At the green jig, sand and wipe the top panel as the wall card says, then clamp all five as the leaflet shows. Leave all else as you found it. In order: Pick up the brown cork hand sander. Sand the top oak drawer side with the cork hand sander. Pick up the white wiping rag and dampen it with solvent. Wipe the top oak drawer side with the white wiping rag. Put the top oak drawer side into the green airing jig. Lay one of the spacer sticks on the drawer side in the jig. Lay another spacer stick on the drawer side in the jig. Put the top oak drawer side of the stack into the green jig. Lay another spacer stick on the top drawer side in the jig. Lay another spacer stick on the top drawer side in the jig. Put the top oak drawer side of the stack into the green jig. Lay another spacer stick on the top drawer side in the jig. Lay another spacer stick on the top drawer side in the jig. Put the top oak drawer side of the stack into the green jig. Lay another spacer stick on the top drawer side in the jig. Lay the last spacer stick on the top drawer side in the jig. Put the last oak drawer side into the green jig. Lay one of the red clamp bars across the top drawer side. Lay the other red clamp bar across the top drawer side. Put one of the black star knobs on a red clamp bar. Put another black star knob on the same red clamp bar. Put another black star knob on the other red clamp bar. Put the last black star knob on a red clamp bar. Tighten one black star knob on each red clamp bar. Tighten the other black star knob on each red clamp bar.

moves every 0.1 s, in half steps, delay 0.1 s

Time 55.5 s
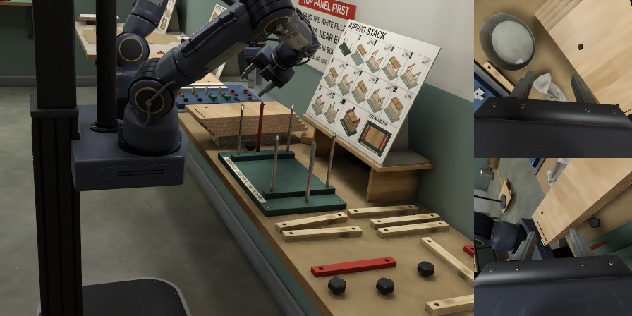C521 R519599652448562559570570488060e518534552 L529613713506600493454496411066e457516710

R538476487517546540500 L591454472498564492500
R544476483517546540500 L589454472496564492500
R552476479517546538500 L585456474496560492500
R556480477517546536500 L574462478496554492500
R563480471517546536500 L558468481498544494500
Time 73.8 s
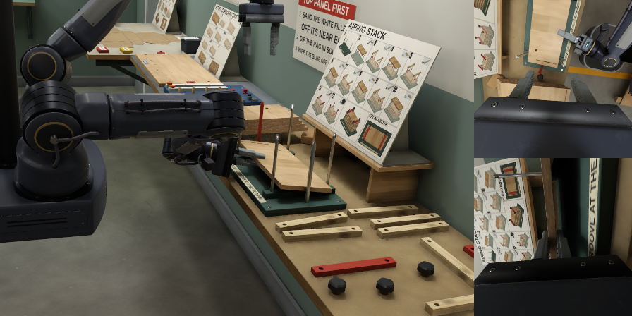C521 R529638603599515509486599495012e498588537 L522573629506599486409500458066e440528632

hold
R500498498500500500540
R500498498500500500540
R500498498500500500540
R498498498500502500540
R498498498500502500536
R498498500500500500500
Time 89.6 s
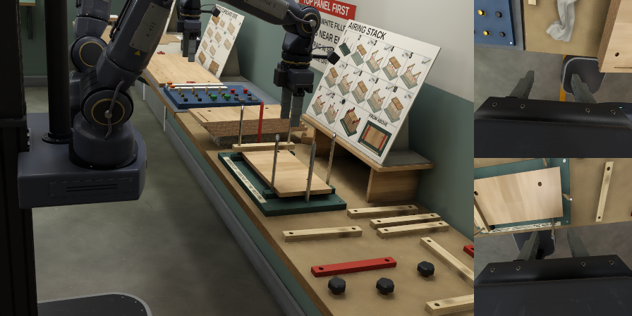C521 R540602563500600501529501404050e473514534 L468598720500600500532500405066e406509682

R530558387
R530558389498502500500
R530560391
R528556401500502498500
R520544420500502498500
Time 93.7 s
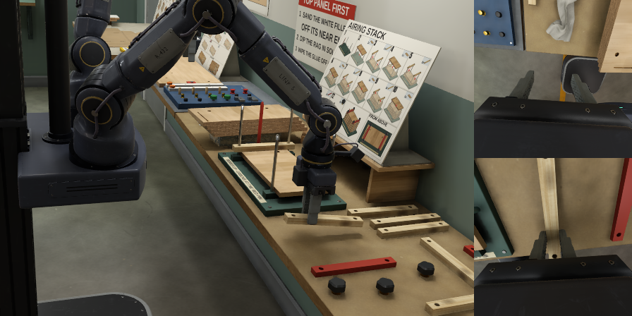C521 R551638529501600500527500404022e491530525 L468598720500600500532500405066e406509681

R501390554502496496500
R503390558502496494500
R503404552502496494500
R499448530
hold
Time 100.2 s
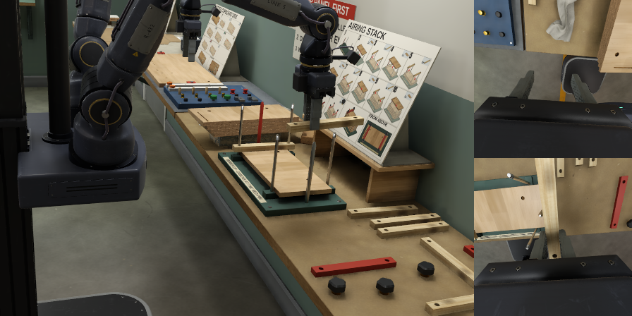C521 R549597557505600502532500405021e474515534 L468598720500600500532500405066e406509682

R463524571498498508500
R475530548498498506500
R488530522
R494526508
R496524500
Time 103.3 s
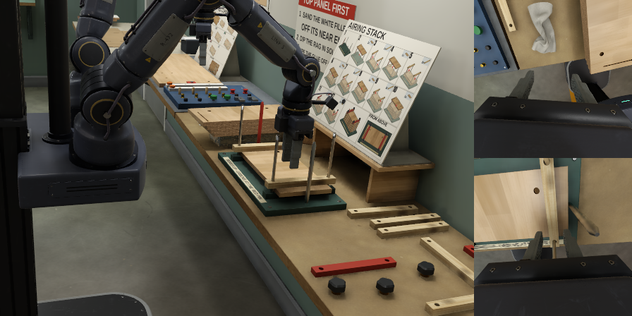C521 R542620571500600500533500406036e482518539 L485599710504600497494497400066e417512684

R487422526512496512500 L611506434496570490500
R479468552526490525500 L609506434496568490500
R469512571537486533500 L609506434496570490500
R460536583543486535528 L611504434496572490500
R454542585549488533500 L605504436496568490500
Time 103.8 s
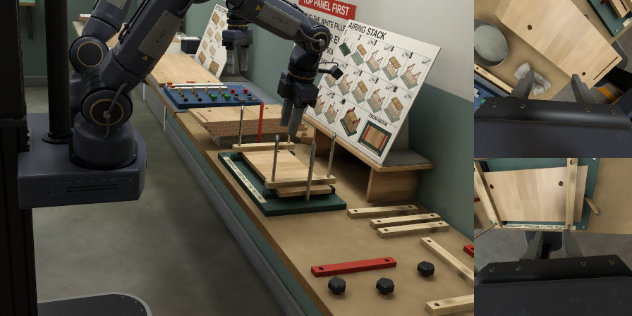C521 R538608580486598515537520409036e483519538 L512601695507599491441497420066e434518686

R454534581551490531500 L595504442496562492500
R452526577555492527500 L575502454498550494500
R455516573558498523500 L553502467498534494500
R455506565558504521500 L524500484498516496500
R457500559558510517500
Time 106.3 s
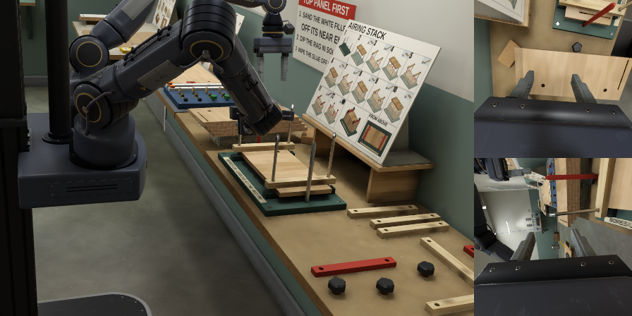C521 R508607613480519596508598482064e490542508 L535602681507598484408500460066e454531685

hold
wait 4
R498498502
hold
hold
hold
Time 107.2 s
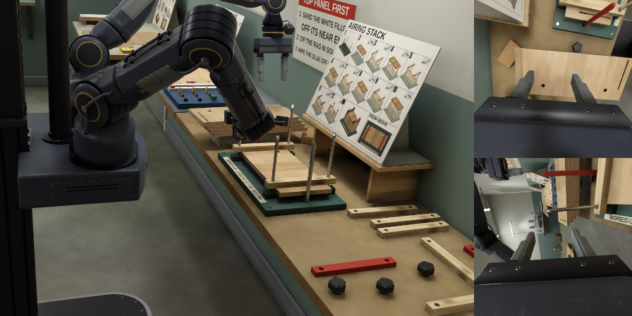C521 R507608613481519596508598482064e490543507 L535602681507598484408500460066e454531685

B498502500
B491511500
B481523500
B471533500
R494498504 B465540500
B464541500
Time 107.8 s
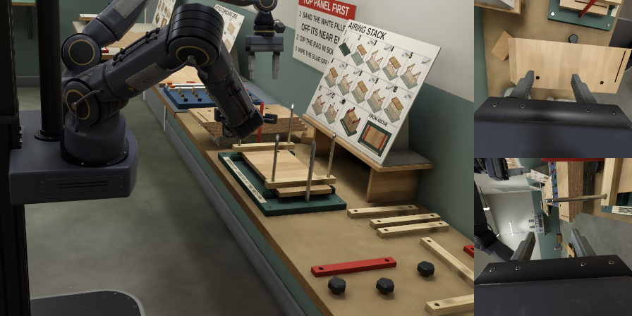C521 R498608618481519596508598483064e481543512 L526602686507598484408500460066e444531691

B468538500
B475529500
B485517500
hold
hold
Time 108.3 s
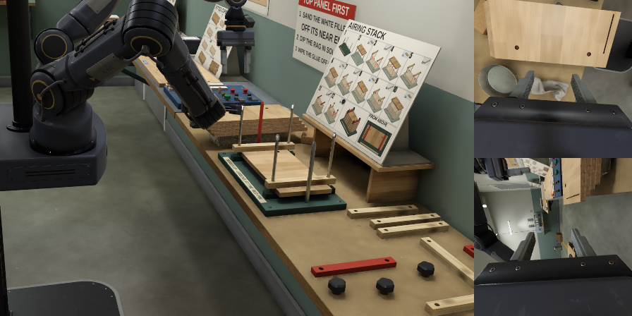C521 R478608630481519596508598482064e462543524 L506602698507598484408500460066e425531702

hold
hold
R494496502
hold
hold
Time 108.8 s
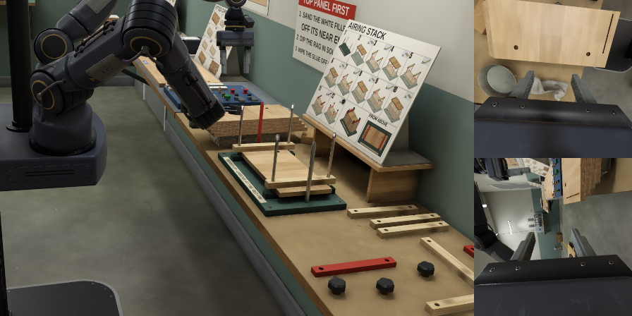C521 R479608629481519596508598482064e462543523 L507602698507598484408500460066e425531702

hold
hold
R514516506 L508516490504500502500
R534534515 L520536478510500504500
R556552521 L537560463514500506500
R562560521 L545570459518500506500
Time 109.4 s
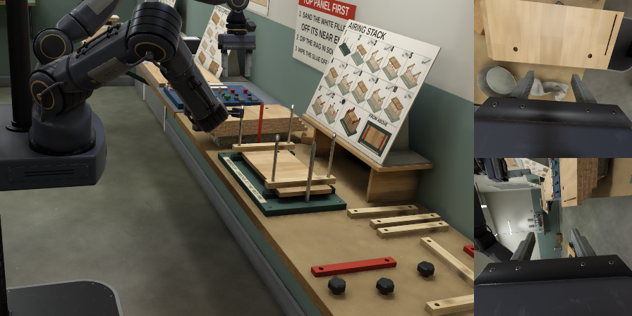C521 R484613632481519596508598483064e468550526 L510607695505599488408500460066e432535698

R552552519 L543572457518500506500
R536538515 L535566463514500506500
R516518508 L518556478508500502500
R506506504 L506550492504500500500
L500538500
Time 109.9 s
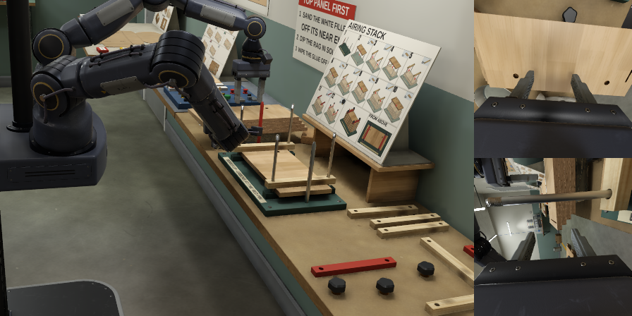C521 R494623635480518596508598483064e475559530 L519623686500600499408500460066e443545689

L496528498
L480514488
L463506473
L449506461
L445506457
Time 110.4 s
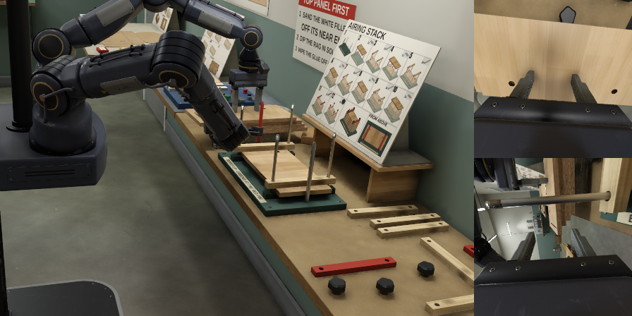C521 R494623635481519596508598483064e475559530 L515629682500600500408500460065e441541689

L441506455
L441506455
L441506457
L443506457
L449506461
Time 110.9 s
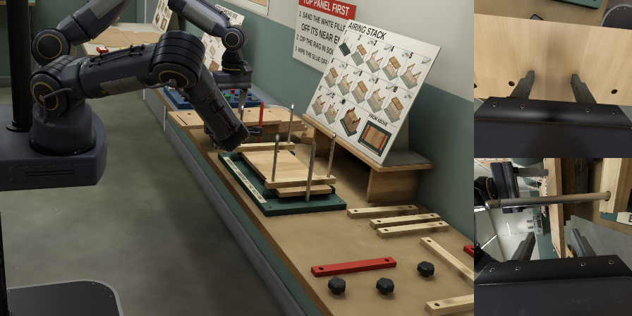C521 R494623635481519596508598483064e475559530 L502629672500600500408500460065e433531687

L457502467
L470482479
L480456496498500500500
L480430518492500496500
L465420535488500494500
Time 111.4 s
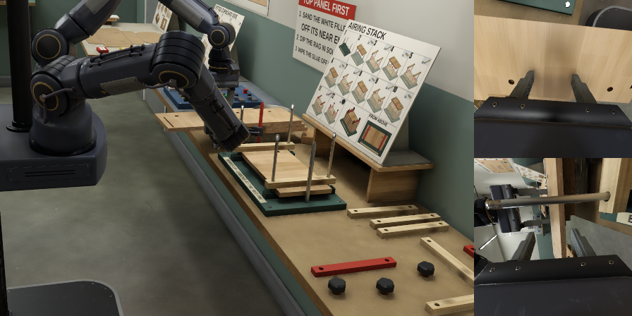C521 R494623635481519596508598483064e475559530 L494625666500600500408500460066e429527686

L455418547484500494500
L453420549482500494500
L461434541484500494500
L471452529488500496500
L484478514
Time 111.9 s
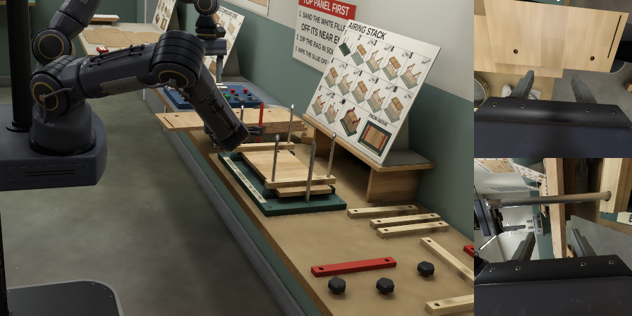C521 R494623635481519596508598483064e475559530 L485605677507599487408501460066e409517696

R498500500 L494492506
hold
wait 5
L498500502
hold
hold
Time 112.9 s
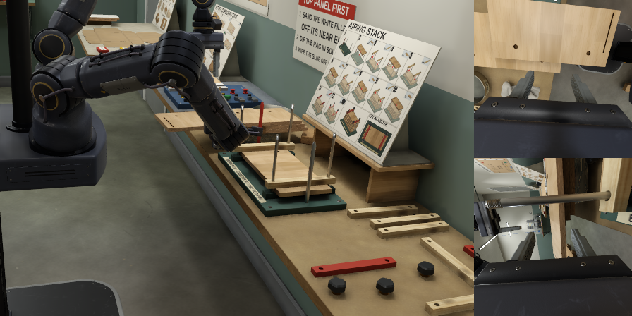C521 R494623635481519596508598482064e475559530 L483602679507599484408500460066e406516698

L498498500
R498500510 L498484500
R497502528 L498458500
R495504540 L514434506
R495506540 L540418517
R495506536 L569420525
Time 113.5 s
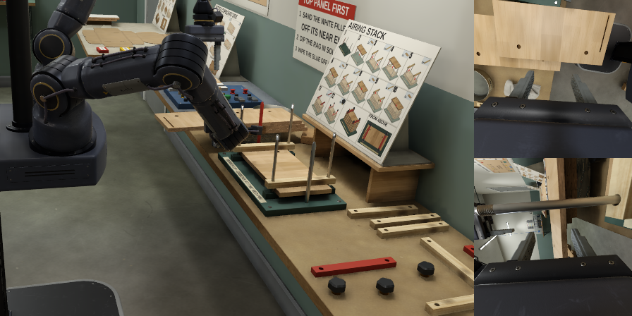C521 R494624641481519596508598483064e478562533 L485593680507599484408500460066e406516697

R493506534 L591432534502498500500
R491504530 L595446538
R492504524 L587456536502498500500
R494502520500498500460 L577462532502498500500
R496500512500498500460 L564468525
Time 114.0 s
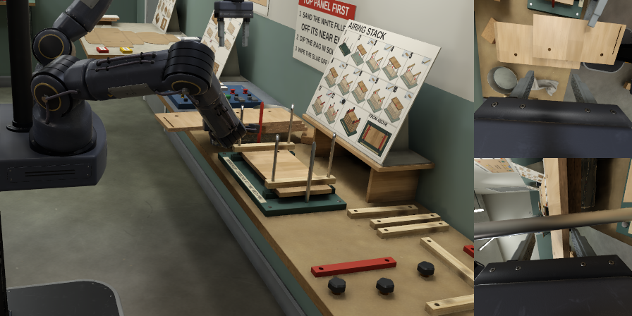C521 R493626648481519596508598483064e481564536 L506578688507599485409500459066e423525694

R496500506500500500460 L548476519
L524488510
R496498502500500500460 L506498502
R496496502500500500465
hold
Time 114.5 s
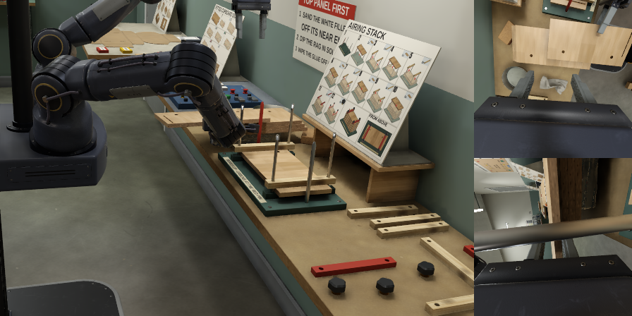C521 R492626650480519596508598482024e481565537 L517573692507599486409500459066e438538688

hold
hold
hold
hold
R498474498 L482498496
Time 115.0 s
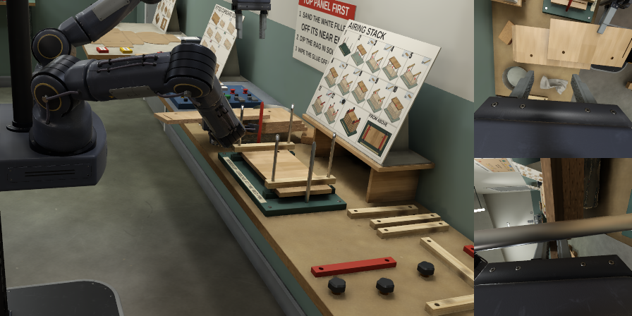C521 R492626650480517596507598484012e482566537 L517573692507599486409500459066e438538688

R496442498 L466498491500498500500
R486408498 L456496489
R476388500 L464498489
R470382507498508502500 L478500494
R464382519492518504500
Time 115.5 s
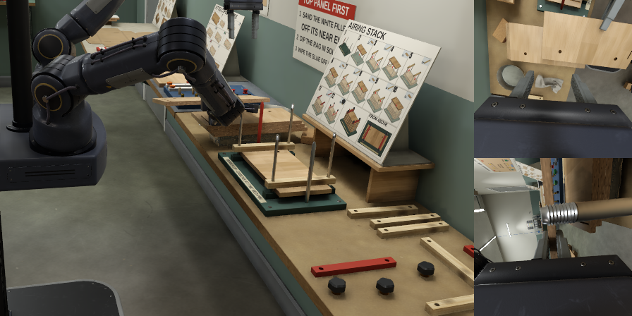C521 R490610650481520596508598481012e475551536 L510573690507599486409500458066e429529692

R455390531484526504500 L496498500
R449402535480532504500
R445428527474538503500
R448456513472542505500
R464480495474546503500
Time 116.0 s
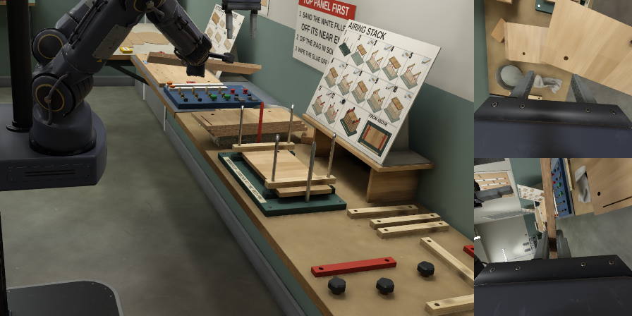C521 R477583657509540591495592461012e446518541 L509573689507599486409500458066e428528692

R480496482476548502500e456476501
R501504470478550500500e480490500
R523500466484552498500e492494510
R543496469488554494500e510498522
R559492473492554490500e533506531
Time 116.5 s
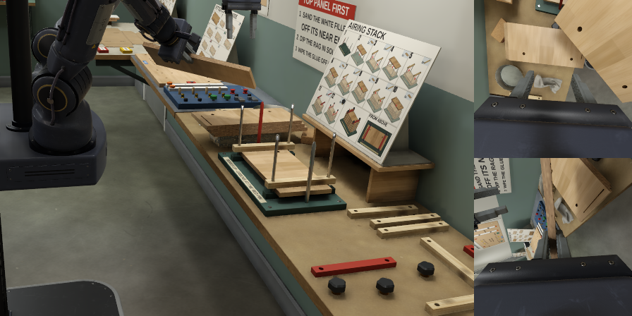C521 R476583652543557571474582450012e438514542 L509573689507599486409500458066e428528692

R578488482498556486500e561518543
R592488490504554484500
R602494504510554480500
R606504516514552476500
R603520528517550472500
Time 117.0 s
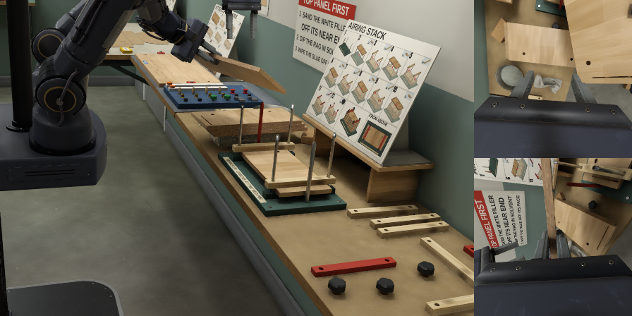C521 R496582648577551539461586466012e453518554 L509573689507599486409500458066e428528692

R591530532517542470500
R569532529515534474500
R548524521510524480500
R524512510504512488500
hold
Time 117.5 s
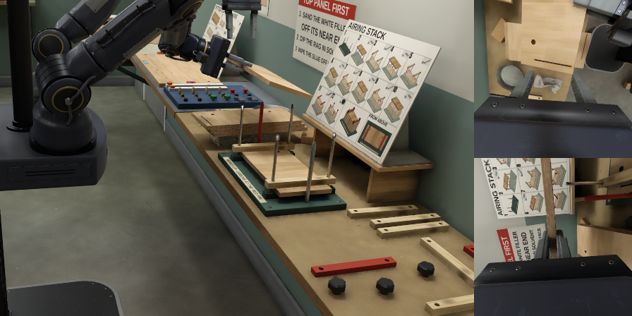C521 R518589655595528512473596491012e471534581 L509573689507599486409500458066e428528692

hold
hold
hold
R498498500500500496500
B500497500
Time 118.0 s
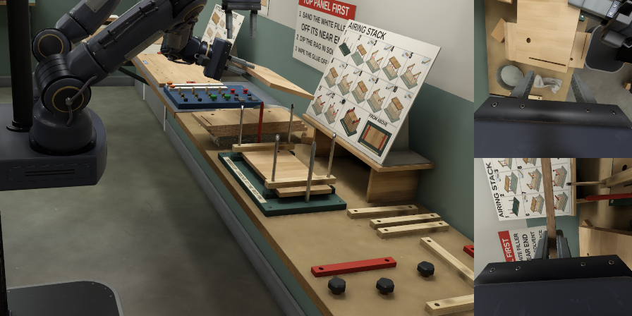C521 R519590655596527511474596491012e471534581 L509573689507599486409500458066e428528692

B498488500
R500496496 B497475500
B495462500
B494451500
B493443500
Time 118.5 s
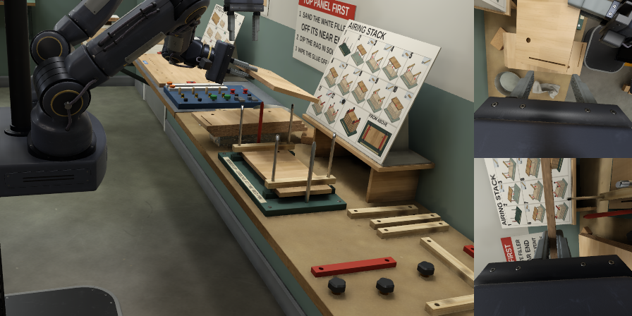C521 R522590641596527511474596491012e474534567 L512573675507599486409500458066e431528678

B492437500
R498496498 B492435500
B492436500
B492439500
B493446500
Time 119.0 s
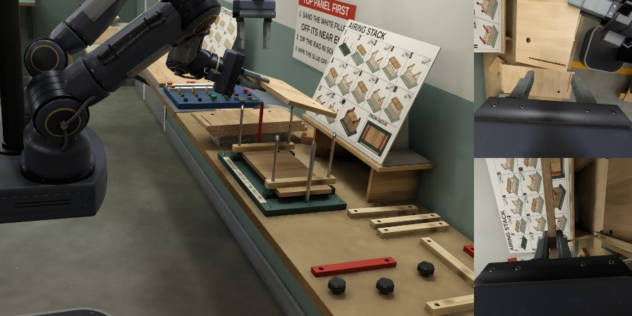C521 R528589612596527511474596491012e480534541 L518573646507599486409500458066e436528652

B495457500
B496468500
B498482500
hold
hold
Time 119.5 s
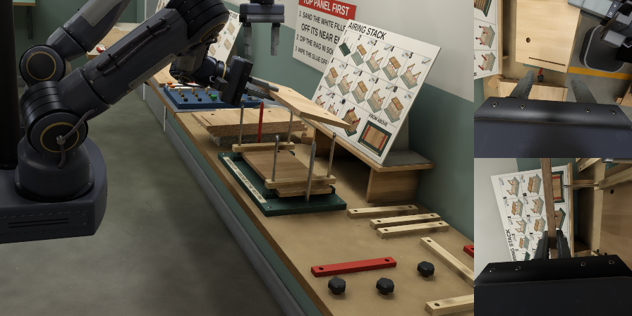C521 R532589594596527512474596491012e484534521 L522573628507599486409500458066e441528632

hold
hold
hold
hold
hold
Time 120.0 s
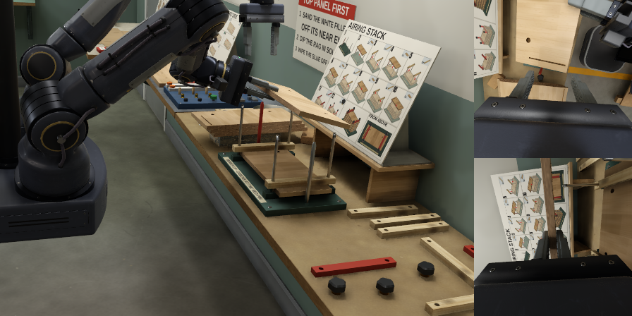C521 R532589595596527512474596491012e484534521 L522573629507599486409500458066e441528632

R488506522500502498500
R481516542500504496500
R479528546
R487534528500502498500
R492538512
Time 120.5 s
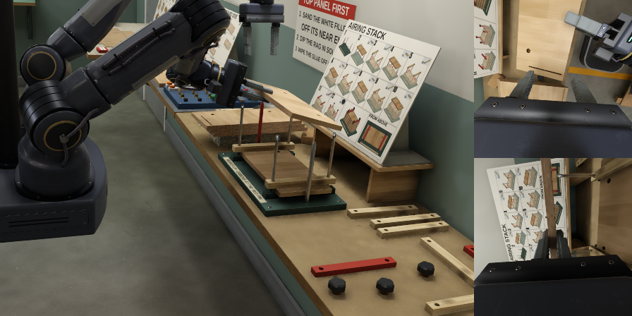C521 R529594602596526509475596491012e485538530 L522573629507599486409500458066e441528632

R496536502
R498538500
R502538500
R502540500
R500542498
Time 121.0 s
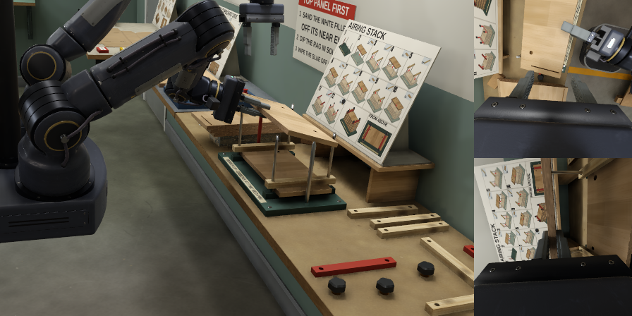C521 R529605604596526509474596492012e487544535 L522573629507599486409500458066e441528632

R498548498502500492500
R496556498504500486500
R496564500504500482500
R496566500506500480500e513574540
R494566498506500480500
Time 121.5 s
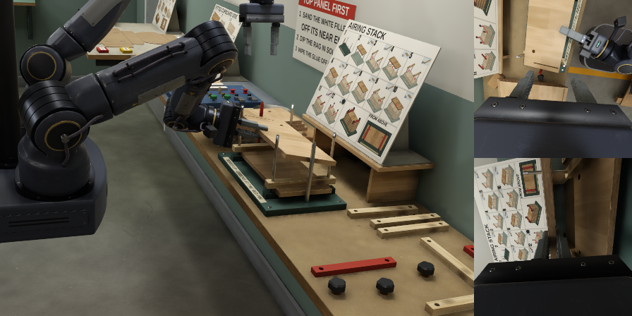C521 R529622604598515510485599495012e491559545 L522573629507599486409500458066e441528632

R494560496506500482500
R496544498504500488500
R496530498502500494500
R498514498
hold
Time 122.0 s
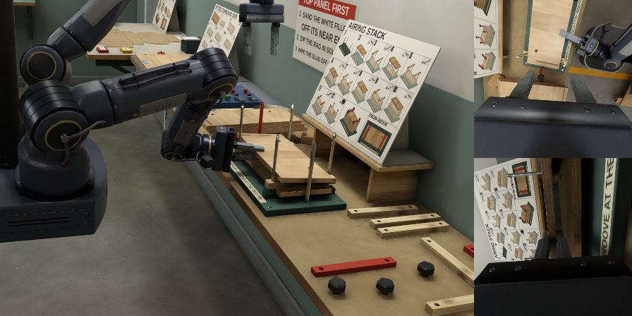C521 R528633603599507510494600498012e491570550 L522573629507599486409500458066e440528632

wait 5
R498496496
hold
hold
R498498498
R498498498500500500523
hold
hold
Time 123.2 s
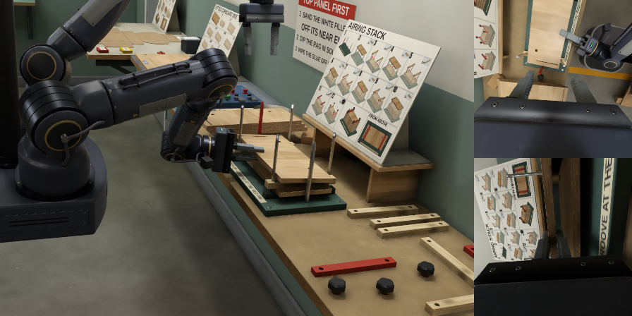C521 R528633603599507510493600498012e491570550 L522573629507599486409500458066e440528632

hold
hold
hold
hold
hold
R478498498 L478506512500488502500
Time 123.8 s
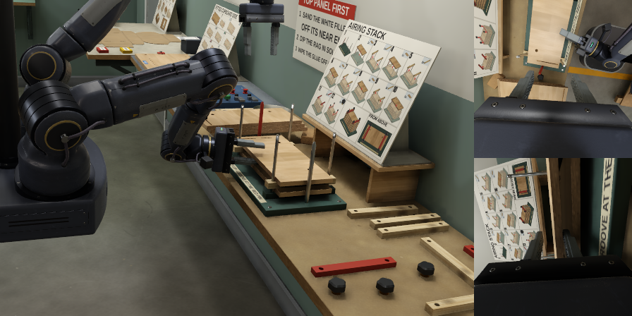C521 R528633603599507510493600498035e491570550 L522573629507599486409500458066e441528632

R454496493 L453514529502474502500
R438494491500494500500 L427522549502460504500
R436488487500486500500 L411528558502450504500
R452456475502474500500 L403532564502442506500
R469420461502464498500 L401532566502440506500
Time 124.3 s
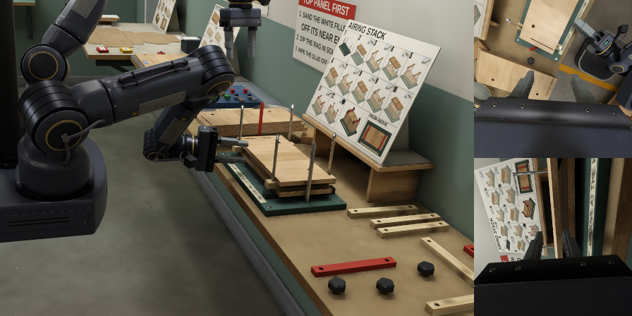C521 R515631601598507517493600497035e490569552 L506579640508599489427498431066e426520637

R485398452500460500500 L401532566504442508500
R493390452498460500500 L399534566504442508500
R503390456498460500500 L399534566502442506500
R511402470494460500500 L397534568502440506500
R528434503482464502500 L397534568502440508500
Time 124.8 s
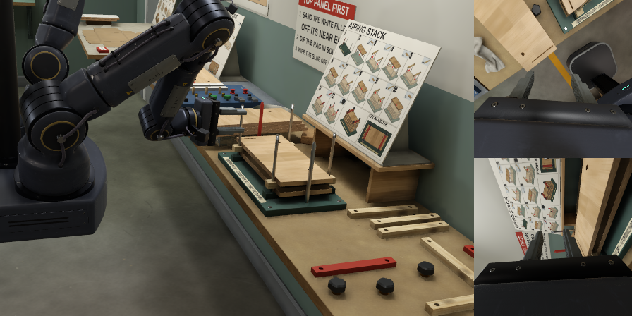C521 R513605590586507551494600495035e487539526 L480588658506600495473497404066e405512639

R545466531472468503500 L399534568504442508500
R557484537466470503500 L405532564504446506500
R559488529464472501515 L409530560502448506500
R556490513462474499500 L427522545502460506500
R554492499460476501500 L447516533502470504500
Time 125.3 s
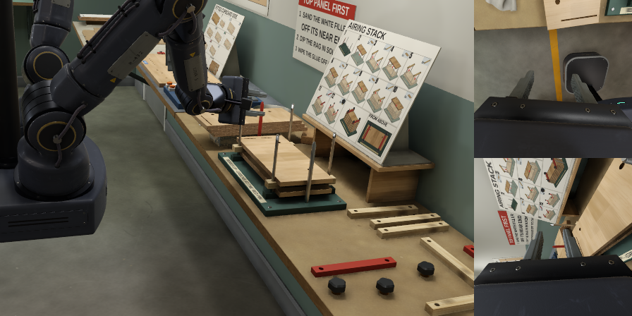C521 R526597597569525568498594467035e475524507 L455597675502600499523499403066e392509638

R550492483460478501500 L474506515
R549494473460480501500 L492500504500496500500
R547496459458480501500 L498498498
R541498449458480503500
R539498435458482503500
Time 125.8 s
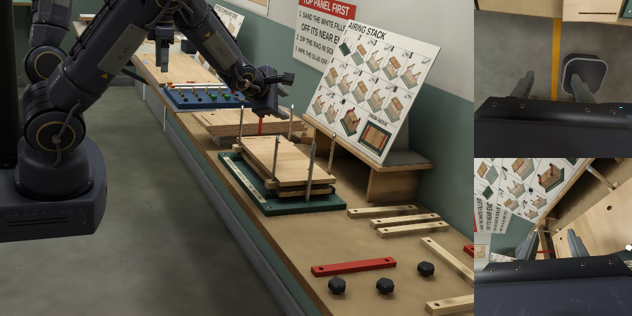C521 R539596590556551566507576435050e469519502 L451599678501600500533499405066e390509638

R536500425460484505500
R532502417460484505500
R528502407458484507500
R524504398458484511500
R518504390458486513500
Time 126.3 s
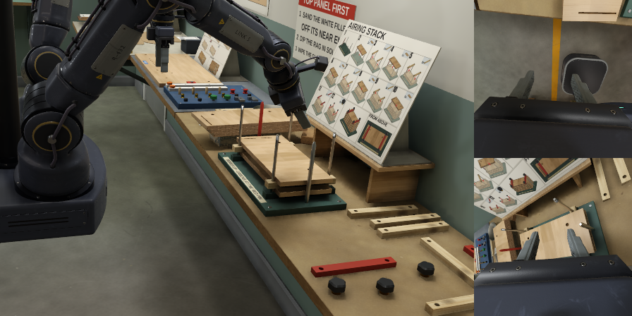C521 R548596569544575550516548414050e468519496 L451598678501600500532499405066e390509638

R512506384460486515500
R506506380460486517500
R501508374462486521500
R495506376464484523500
R489508370465484525500
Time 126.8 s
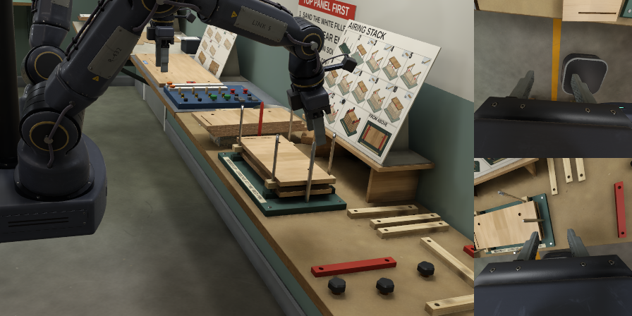C521 R551598538525594524523518404050e468520492 L451598678501600500532499405066e390509638

R483512374467486527500
R482528384471488529500
R488548408475488528500
R505578458486492516500
R518594504494498506500
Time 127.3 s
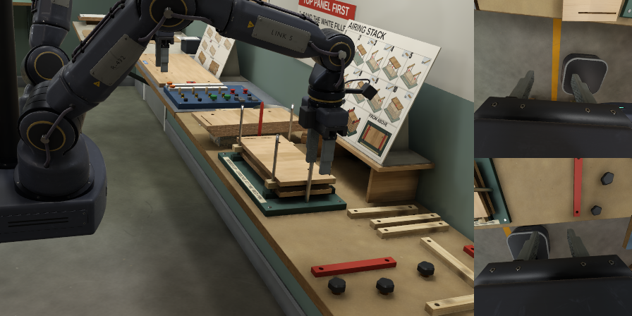C521 R549608510500600501533501406050e476527491 L451598678501600500532499405066e390509638

R518586522
R514558518
R506528508
R502510502
hold
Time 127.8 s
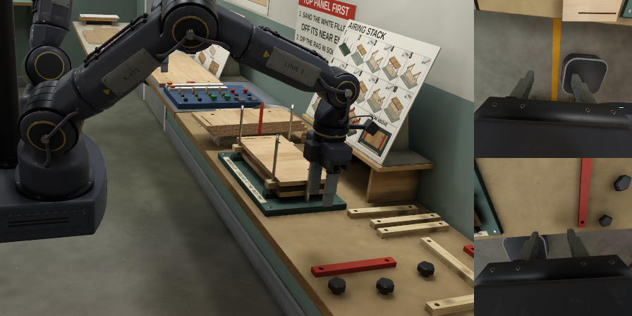C521 R552622514499600500533500406050e483533493 L451598678501600500532499405066e390509638

R498498500
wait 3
R498498500 L500498498
hold
hold
R498498500
hold
B503500500
B512502500
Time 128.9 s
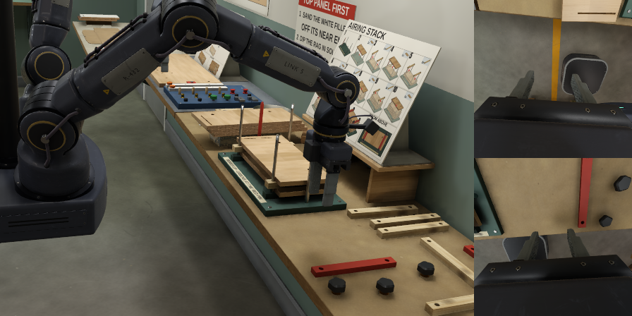C521 R552622514499600500533500406050e483533494 L451598678501600500532499405066e390509638

B525505500
B538508500
B548510500
B557512500
B561513500
